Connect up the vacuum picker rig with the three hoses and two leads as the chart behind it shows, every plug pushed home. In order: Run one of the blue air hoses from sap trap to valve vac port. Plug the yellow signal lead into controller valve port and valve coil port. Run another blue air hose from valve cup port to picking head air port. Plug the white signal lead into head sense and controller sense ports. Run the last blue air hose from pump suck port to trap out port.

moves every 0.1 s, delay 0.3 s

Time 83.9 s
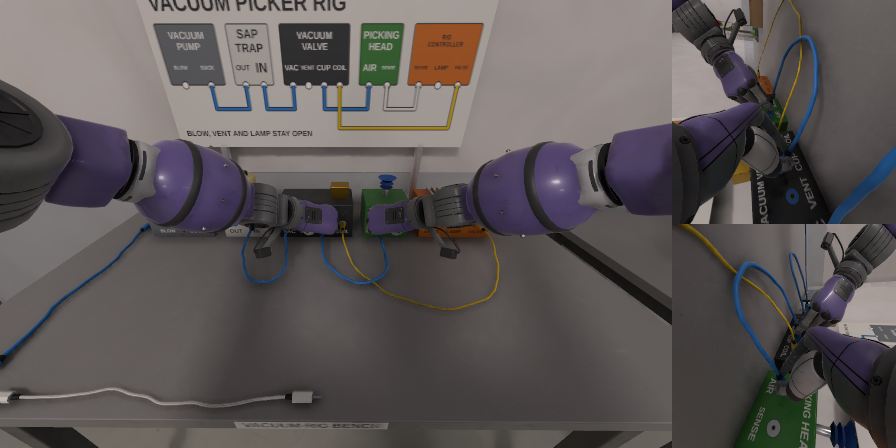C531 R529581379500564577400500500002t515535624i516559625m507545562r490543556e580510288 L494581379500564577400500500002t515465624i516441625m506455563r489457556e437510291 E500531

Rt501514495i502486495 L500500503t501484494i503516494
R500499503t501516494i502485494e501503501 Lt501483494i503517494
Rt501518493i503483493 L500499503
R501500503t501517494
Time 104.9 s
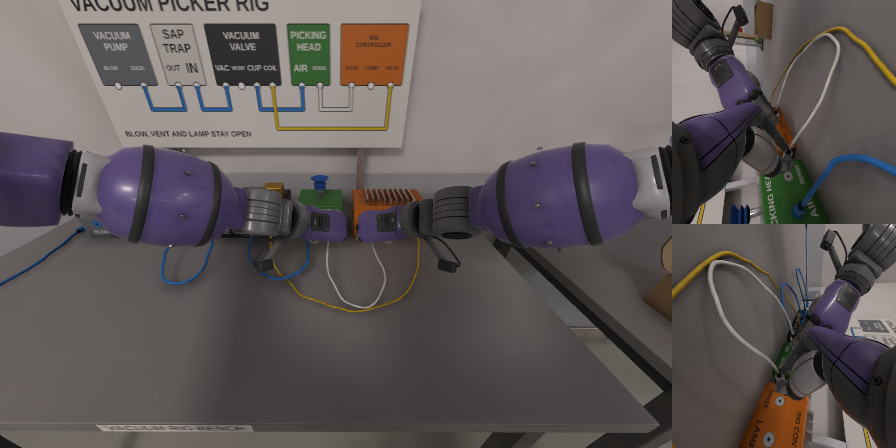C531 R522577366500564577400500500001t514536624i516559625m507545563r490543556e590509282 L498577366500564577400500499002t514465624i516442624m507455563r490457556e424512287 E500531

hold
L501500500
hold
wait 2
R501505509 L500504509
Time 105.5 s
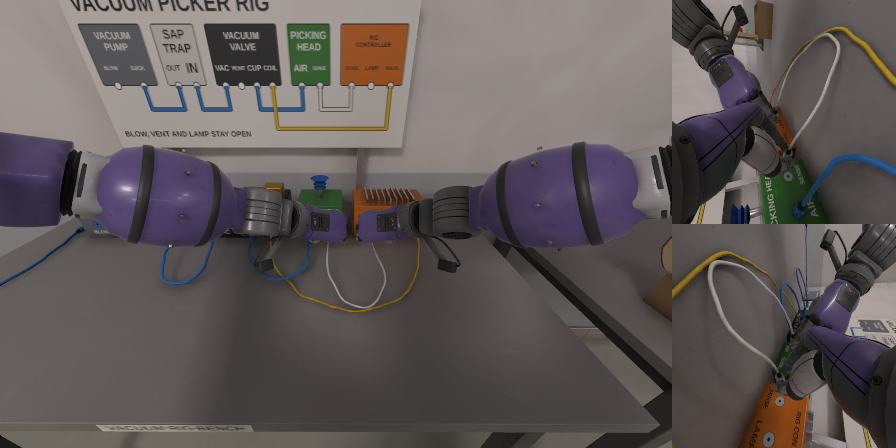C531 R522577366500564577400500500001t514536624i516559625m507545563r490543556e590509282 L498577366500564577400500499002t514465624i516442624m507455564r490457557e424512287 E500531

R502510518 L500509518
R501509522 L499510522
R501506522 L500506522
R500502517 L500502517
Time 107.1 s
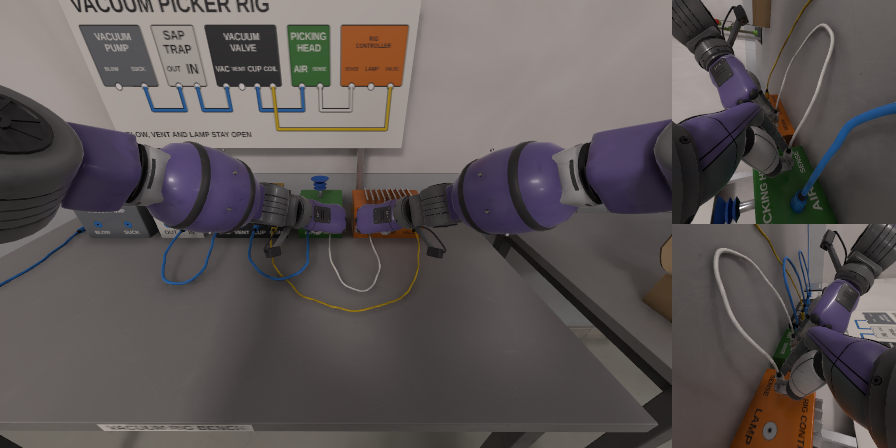C531 R522581380500564576400500500001t515536624i516559625m507545563r490543556e577510289 L498581380500564576400500499001t515464624i516441624m507455564r490457557e438512292 E500531

Rt500515495i501486495 Lt501485495
Rt501517494i502484494 Lt501484494i503516494
Rt501518493 L499500503t501483494i503517494
R501501503i503483493 L499501504i503517493
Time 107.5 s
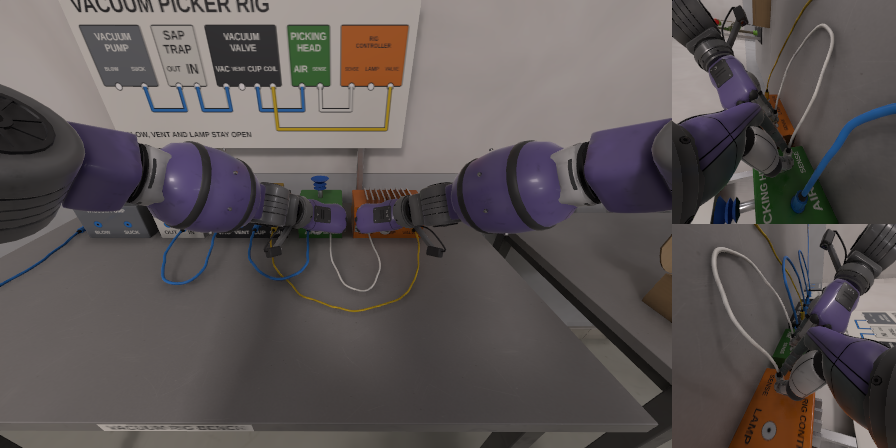C531 R522580380500564576400500500000t515536624i517558624m507545563r490543556e576510289 L498581380500564576400500499000t515464624i516442625m507455563r490457556e438512292 E500531

R501501504e501504501
R501502505 L499501504
R501502506 L499501505
L499501505
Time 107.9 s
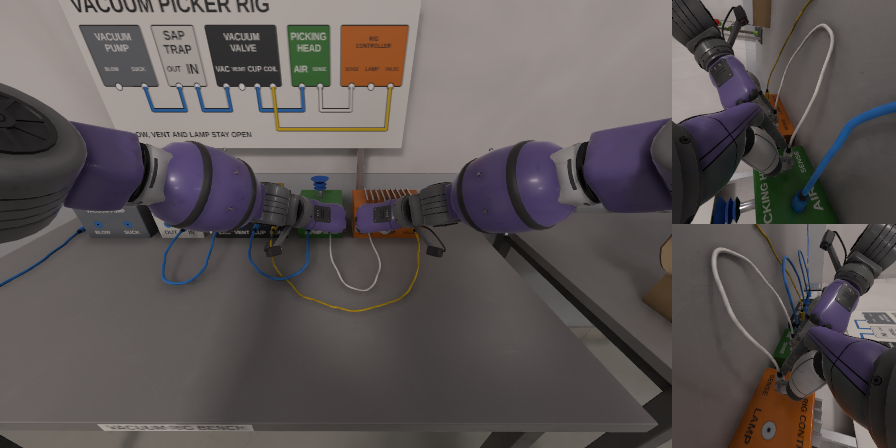C531 R522580380499564576400500499000t514537624i516558625m507545562r490543556e576510289 L498581380500564576400501499000t515464624i517442625m507455563r490457556e438512292 E500531

R501500504 L499501504
L499501505
hold
hold
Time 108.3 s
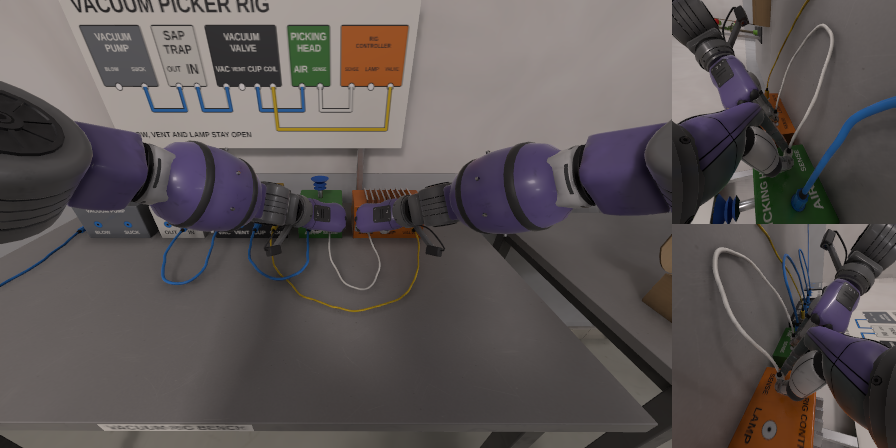C531 R522581381499565576400500500000t514537624i516558624m507545562r490543556e576511290 L498581381500564576400501499000t515464624i517442625m507455563r490457556e439512292 E500531

R501501504t502522491i504479491m500500501 L499502505t502478491i503520491
R501502505t504534482i507467481r500500501e501505501 L499502506t504465482i505532482m500500501r500500501
R501502506t505539478i508463477e501507502 L498502507t505461478i507536478
R502501507 L498501507t505461477i507537477
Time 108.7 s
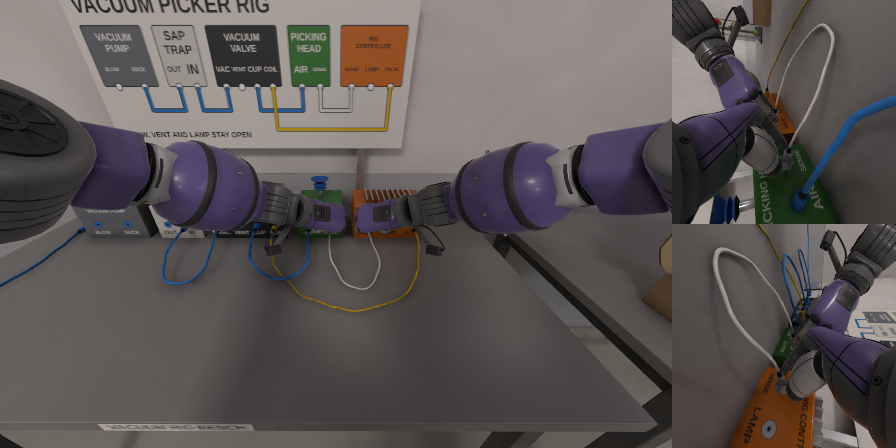C531 R522581381499565576400500500000t514537624i516558624m507545562r490543556e576511290 L498581381500565576400501500000t515464624i517442625m507455563r490457556e440512292 E500531

R502501508 L498501508t505461478m500500499r500500499
Rr500500499 L498501509
R502502509 L498502510
R502502510 L498502509
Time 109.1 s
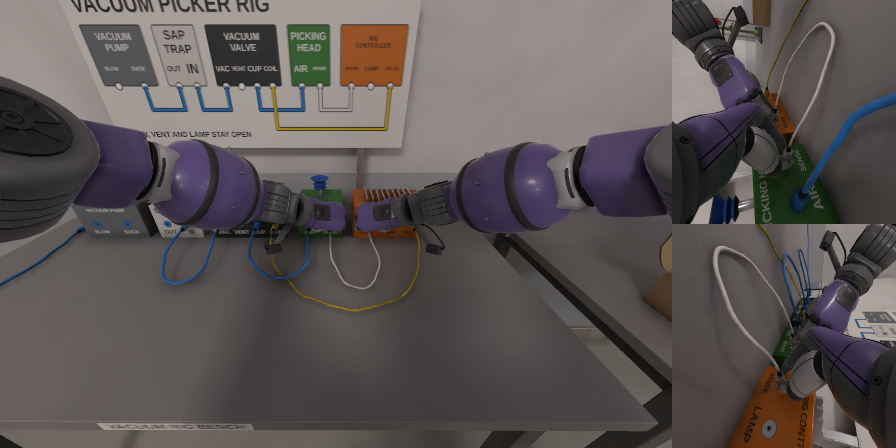C531 R523580382499565576400500499000t514538623i516558624m507545563r490543556e577512290 L498580382500565576400501500000t515462623i516442624m507455563r490457557e440511293 E500531

R502502509 L498501508
R502501508 L498501509e500505501
Le499505501
hold
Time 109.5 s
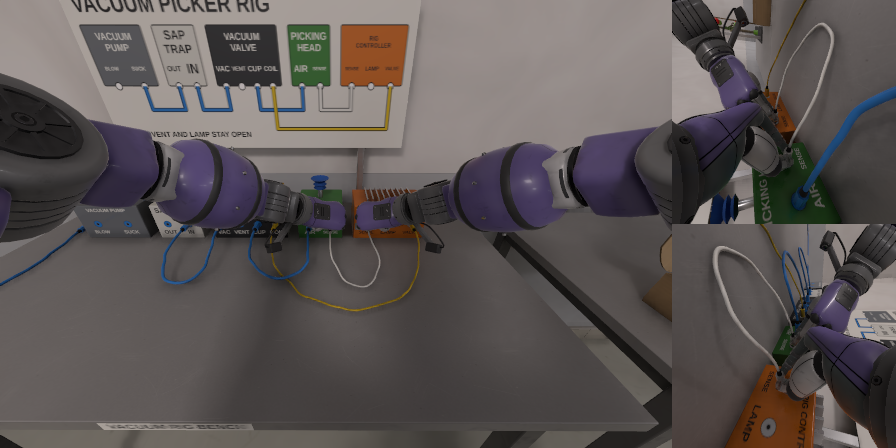C531 R523580383499565576400500499000t514538623i517558624m507545563r490543556e576513291 L498580383500565576400501500000t515463623i516442624m507455562r490457556e442512293 E500531

hold
R501501506t502520492i503479491 L498501507t501479491i503521491
R501501504t500499500i500499500 L499500505t500499500i500501500
R500501503i499501500 L500501503t500501500i498499500
R500501501t499499500i499501500 L500501501t499502500i494499499
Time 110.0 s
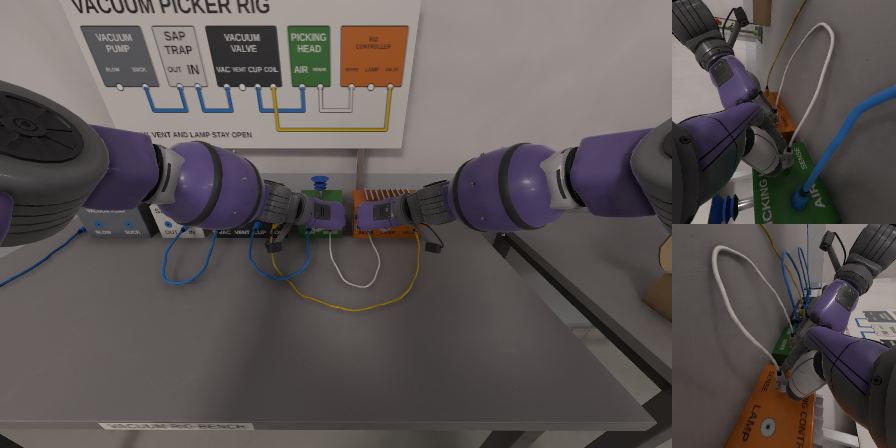C531 R523581383499565576400500499000t514538623i517558625m507545563r490543555e575513291 L498581383500565576400501500000t515463623i516443624m507455562r490457556e441513293 E500531

R500500499t499499500i499501500 L500500499t500502499i498499499
R500499498t500498500i500502500 L500499498t500502500i499498500
Rt500488500i499509500m500498503r500499504 L500499498t500511500i499491500m500501504r500501504
Ri499511500m500498504r500499505 Lt500510501i499490501r500503506
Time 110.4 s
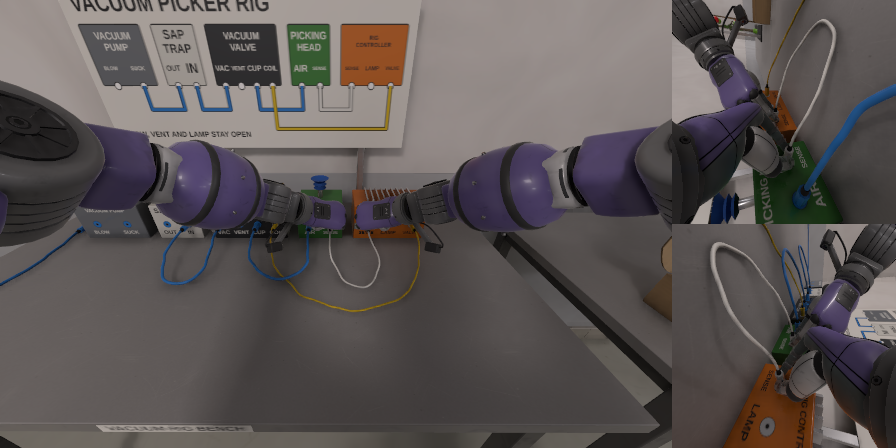C531 R523580383500564576400500500002t515536623i517561625m507545563r490543555e576513290 L498580383500565576400500499003t515465624i517440625m507455562r490457556e441512292 E500531

Rt501491501i499507500m500498507r500499506 Li500493501m499501508r500503507
Ri499501500m500500506r500499505 Li500498500m499501507r500501506
R500499499m500501506r500499505 L500499500m499500506r500500504
R500494498r500499504 L500494498m500500502r500499503
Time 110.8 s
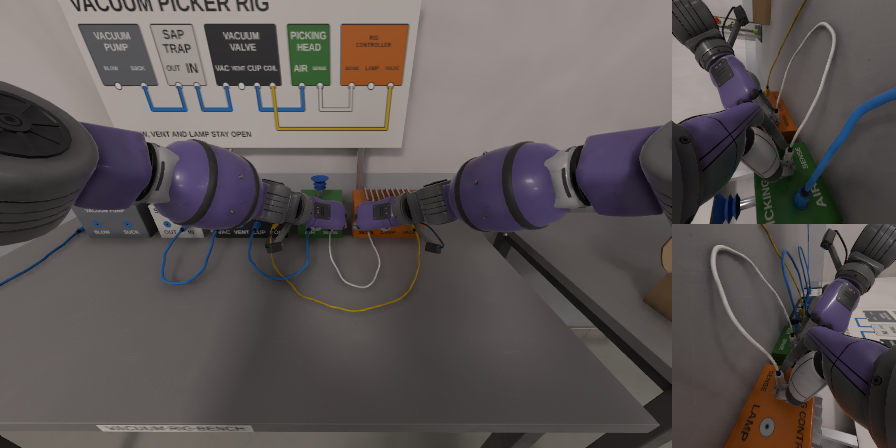C531 R523580382500564577400500500014t514527624i516569625m507543566r490542559e576512290 L498580382500564577400500499014t515473624i515432625m507456565r490459559e440512292 E500531

R501487495500501500500 L499487495500499500500m500499502
R503478490500505500500 L496479490500495500500r500500501
R507475485500509500500t500503500i500497500m499500501 L493475485500491500500t500498500i500502500
R513478481500513500500t500506500i500495500 L487479480499488500500t500495500i500504500m500500501
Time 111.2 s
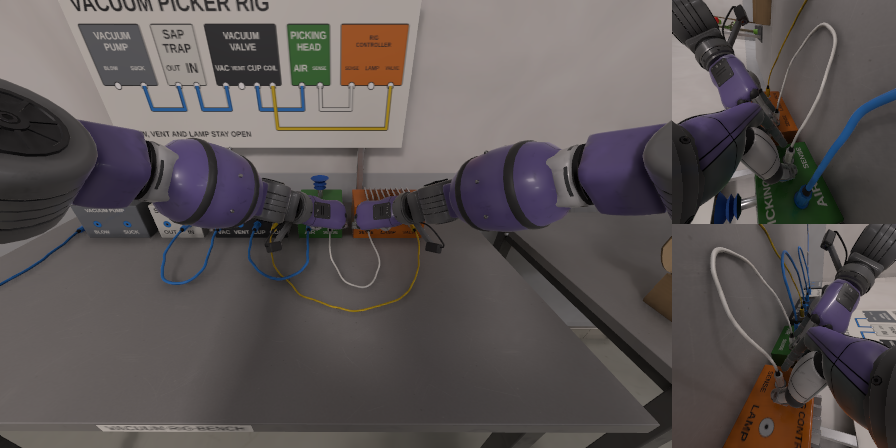C531 R522579382500564576400500500019t515523625i515570625m507543573r490541565e576511289 L498579382500564577400500499018t515476624i516430625m506457572r490460565e440511292 E500531

R520484479499517500500i500495500 L481486477498487500500e469493487
R530488480499518500500t500503499 L470492475496491500500t500496500i500504500e461497483
R539489481499518501500t500510497i501490497m500500498r500500498e532496478 L460496472494495499500i500502500e458495478
R544489482499517501500t500503499i500496499m501500500r501500500e537504476 L455497472493499498500t501492498i501509498m500500498r500500498e461490473
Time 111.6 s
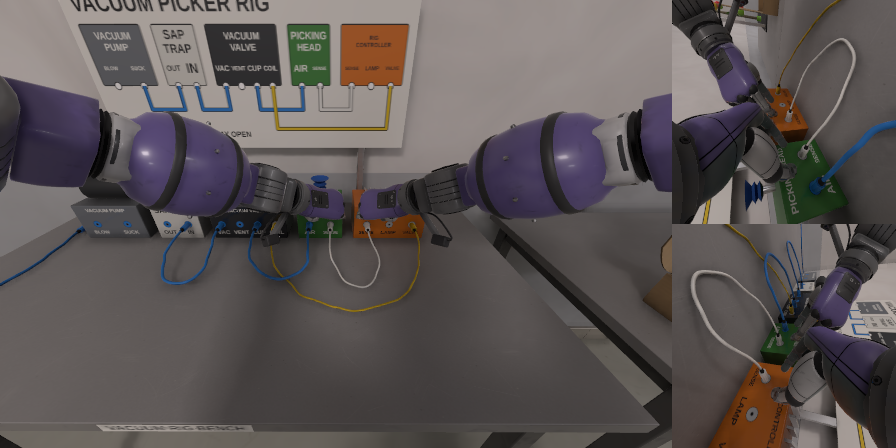C531 R526570376509564576401500512015t515526625i515568625m506543574r490540566e582503284 L494570376491565576401500487016t515474624i516431625m506456574r490460566e433503287 E500531

R545490483498516500500t500508498i501491498m500500498r500500498e537510476 L456498473493501499500t499500500i500501500m500500501r500500499e470483471
R538493486498512500500t501512496i502488496m500500497r500500497e529512480 L463499478494502499500t500493498i500508498m500500499r500500499e482481475
R532494489499510500500t500495502i499505502m500500501r500500501e523511483 L469499483495501499500t499504501i499497501m500500501r500500501
R527495491499509500500e519512486 L473500486495501499500t500503501
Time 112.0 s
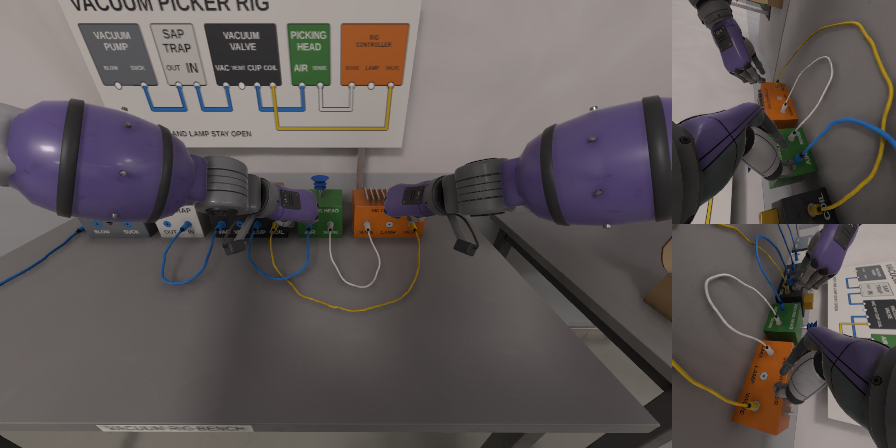C531 R543564367528565570408499538002t515534623i516560624m506543573r490540565e596501274 L478567364485570570402500478008t516469624i516436625m506457574r490460566e415501278 E500531

R531494490499510501500i498510503m500500502e521515483 L469500483494502498500e455537478
R538493488499512501500m500500501e524519479 L461501478493503498500e451550471
R545491486499514501500e524523477 L454500476493504498500e457548465
R549490485499515501500e523525476 L451499475492504498500e467541465
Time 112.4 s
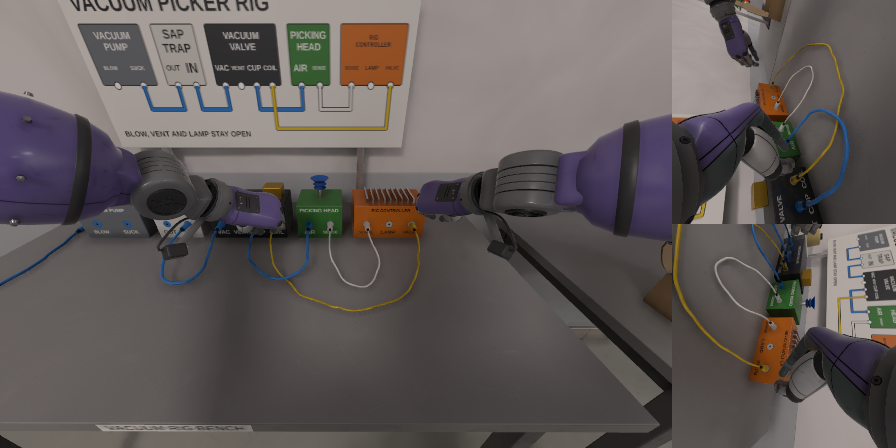C531 R558562362539567564415499553004t515533624i516561625m506543573r490540565e607506266 L464567355488575564402500480007t515469624i516438625m506457574r490460566e405499268 E500531

R548491486498514500500e519523477 L452499475492504498500
R549492486498514500500e516522478 L451501475492504499500
R549491486499514501500e513516478 L451501476492504498500
R548491486499514501500e510508479 L452501476492504498500
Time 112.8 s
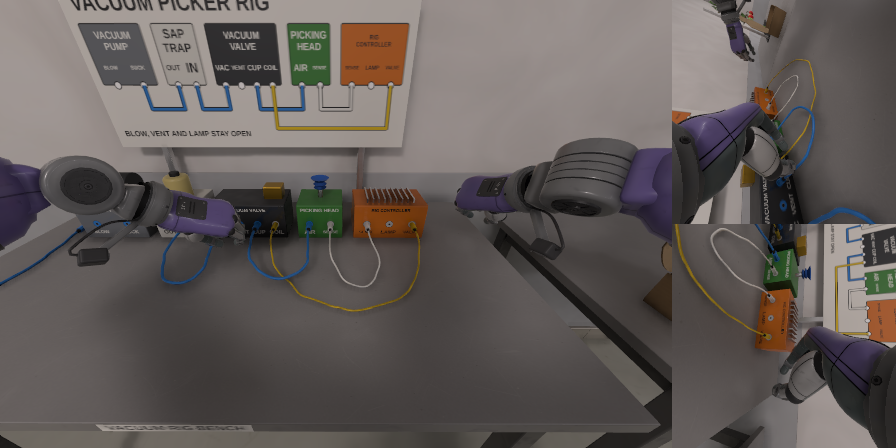C531 R577558356549568554427498568009t515529625i515563626m507543574r490540566e617515256 L447567344494582557401502486009t515470624i515436625m506457574r490460566e387518254 E500531

R541491488499512500500e507505484 L458501480493504499500
R528494492499508500500e504505491 L471500487495503499500
R516498496499505500500 L483501493496501500500e497506496
R506500499
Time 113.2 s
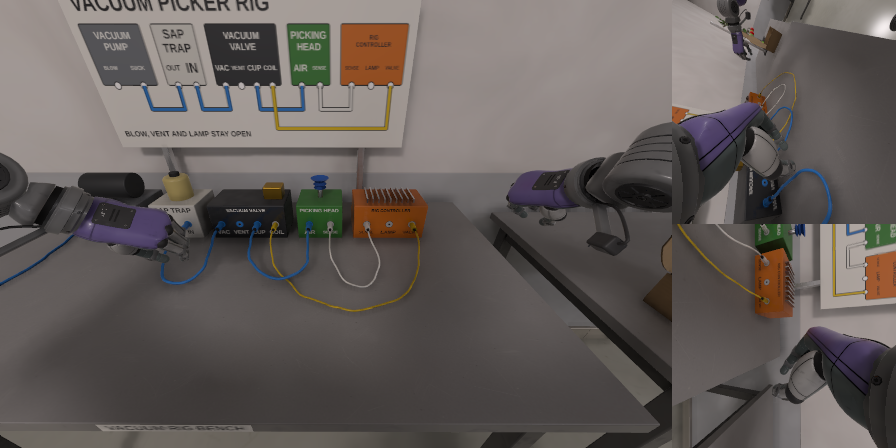C531 R598554349558570541442499582009t515529625i515564626m507543574r490540566e623522246 L426567333500588547400504492009t515470624i515436625m506457574r490460566e380525241 E500531

L498501500
hold
L500500501500500500500
hold
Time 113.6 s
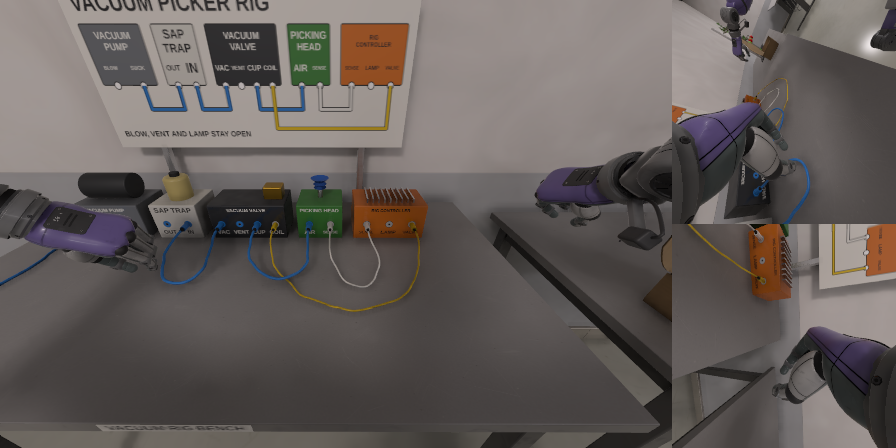C531 R607553347561571536449500586009t515529625i515564626m507543574r490540566e625524244 L418568328502590543400505495009t515470624i515436625m506457574r490460566e379527238 E500531

hold
hold
B499503500
B498507500
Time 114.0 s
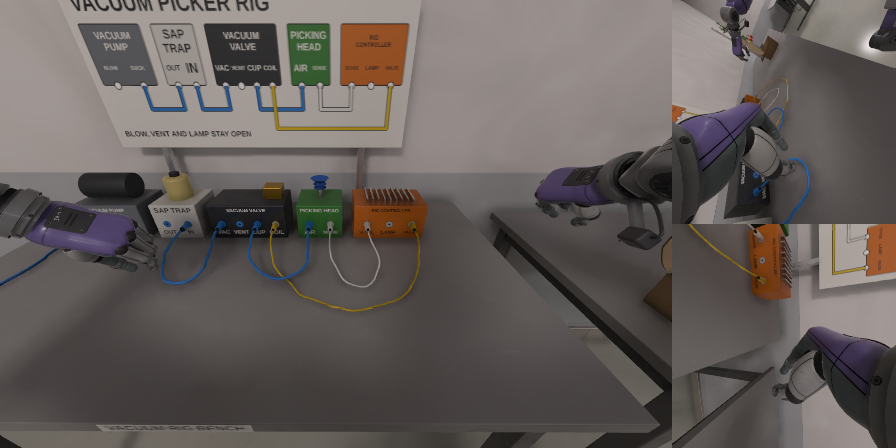C531 R607553347561571536449500586009t515529625i515564626m507543574r490540566e625524244 L418567328502590543400505495009t515470624i515436625m506457574r490460566e379527238 E500531

B496511500
B495514500
B494517500
B492521500
B491524500
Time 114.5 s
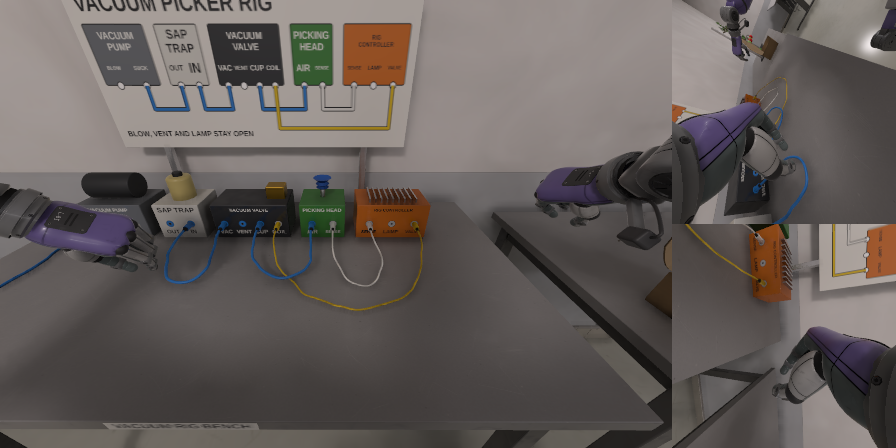C531 R607553347561571536449500586009t515529625i515564626m507543574r490540566e624524244 L418567328502591542400505495009t515470624i515436625m506457574r490460566e379527238 E500531

B490526500
B490529501
L500500500 B489532501
B488533500
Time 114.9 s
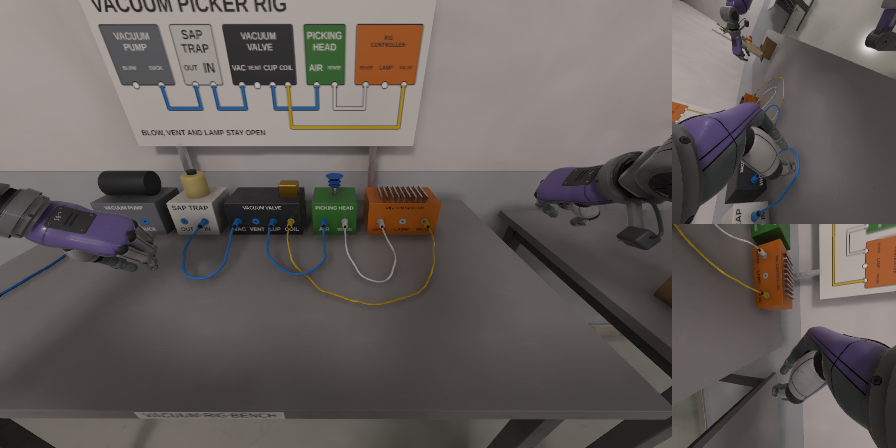C531 R607553347561571536449500586009t515529625i515564626m507543574r490540566e625524244 L418567329502590543400505495009t515470624i515436625m506457574r490460566e379527238 E500531

B487535500
B486537500
B486538500
B486539500
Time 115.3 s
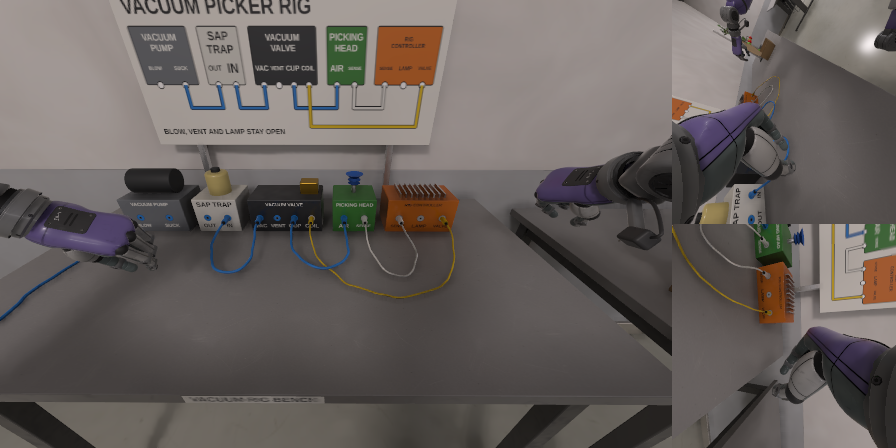C531 R607552347561571536449500586009t515529625i515564626m507543574r490540566e625524244 L418568328502590543400505495009t515470624i515436625m506457574r490460566e380527238 E500531

B487538500
B486539501
B486539501
B486539500
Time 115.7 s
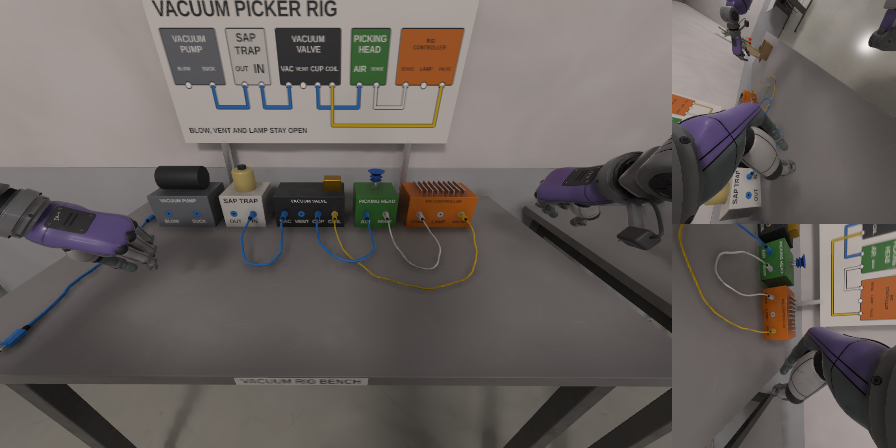C531 R607552347561571536449500586009t515529625i515564626m507543574r490540566e623524243 L418567328502590543400505495009t515470624i515436625m506457574r490460566e377527238 E500531

B487537500
B487535500
B487534500
B488532500
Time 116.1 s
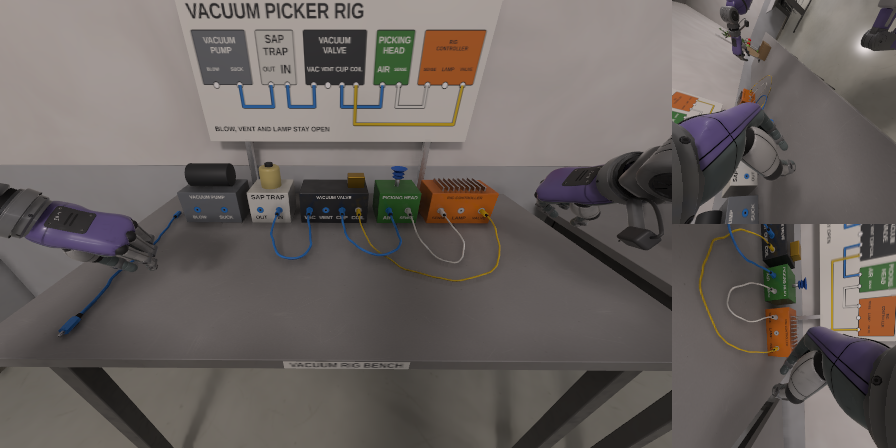C531 R607552347561571536449500586009t515529625i515564626m507543574r490540566e625524244 L418567329502590543400505495009t515470624i515436625m506457574r490460566e380527239 E500531

B489530501
B490528501
B492524500
B492522500
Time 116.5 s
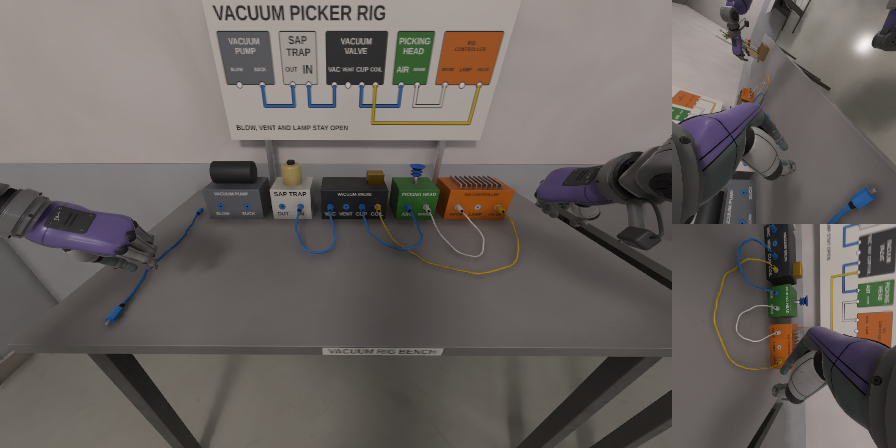C531 R607552347561571536449500586009t515529625i515564626m507543574r490540566e625524244 L418567329502590543400505495009t515470624i515436625m506457574r490460566e379527239 E500531

B493519500
B494516500
B496512500
B497508500
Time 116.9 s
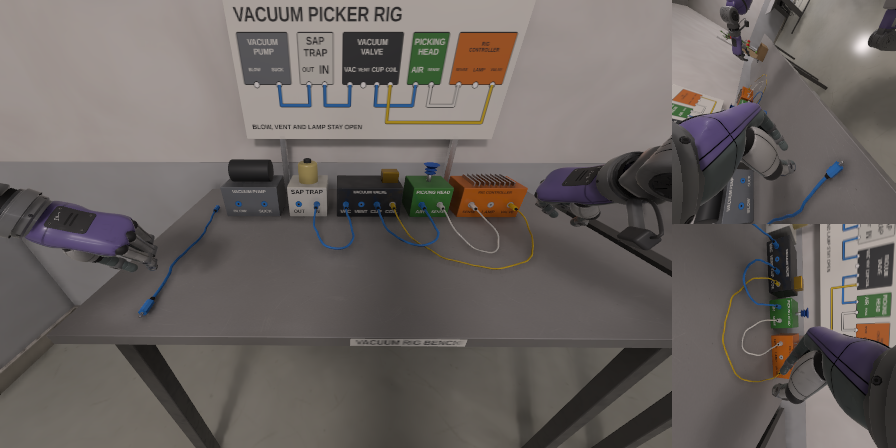C531 R607552347561571536449500586009t515529625i515564626m507543574r490540566e624524243 L418567329502590543400505495009t515470624i515436625m506457574r490460566e378527238 E500531

B498505500
hold
hold
hold
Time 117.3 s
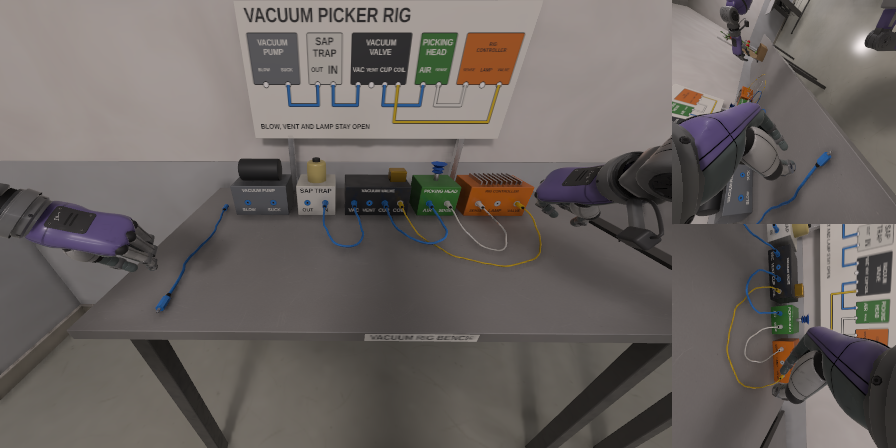C531 R607553347561571536449500586009t515529625i515564626m507543574r490540566e625524244 L418567328502590543400505495009t515470624i515436625m506457574r490460566e379527238 E500531

L502509501500499500500
L502519501
L503527501500498500500
L503532501
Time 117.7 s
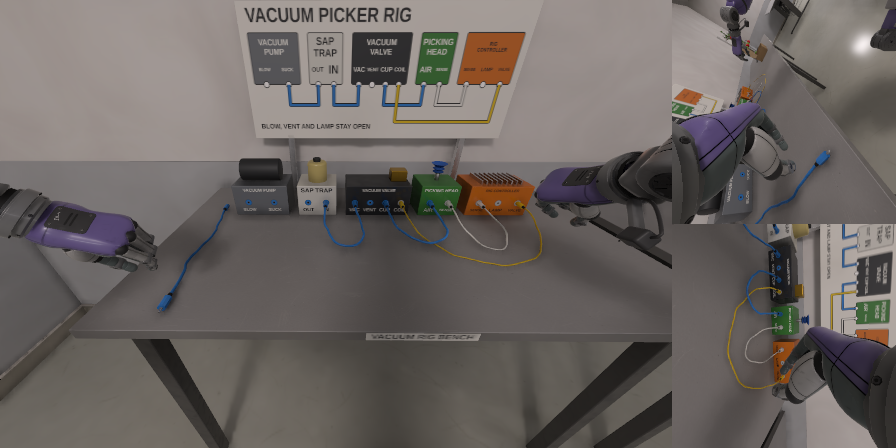C531 R607553347561571536449500586009t515529625i515564626m507543574r490540566e624524244 L418567328502590543400505495009t515470624i515436625m506457574r490460566e379527238 E500531

L502536500500499501500
L501533500
L500524500500500500500
L500513500
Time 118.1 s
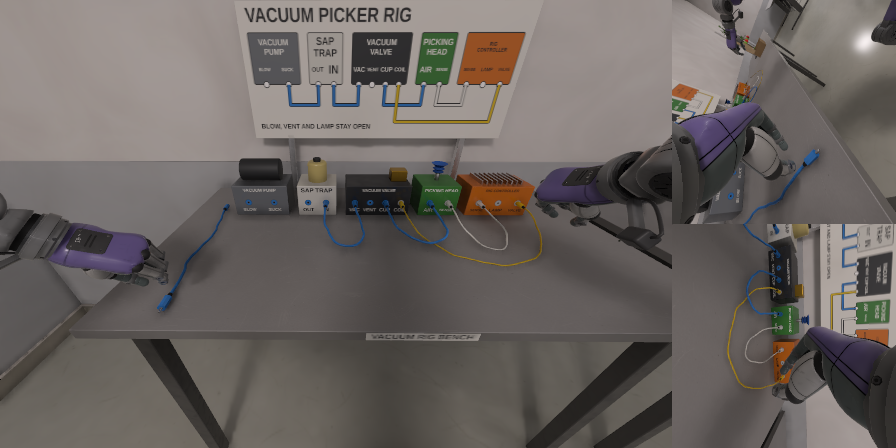C531 R607553347561571536449500586009t515529625i515564626m507543574r490540566e625524244 L419578329501591542400505493009t515470624i515436625m506457574r490460566e379530239 E500531

L500507499
L500504500
hold
hold
